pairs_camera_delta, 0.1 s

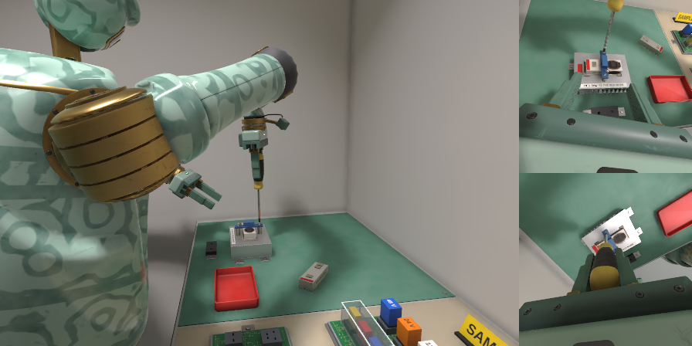R -4 0 871, 7 98 18, -22 19 -96, 29. L -133 79 894, 83 55 1, -12 19 -97, 70. Base. Camera 388, -3 -98 -19

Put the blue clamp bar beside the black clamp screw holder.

R: position x=+0 y=+3 z=+0 rotation rx=+0.7 ry=+26.0 rz=+5.1 grip=-29 | L: position x=+0 y=+0 z=+0 | base forward=+0 left=+0 turn_left=+0.0
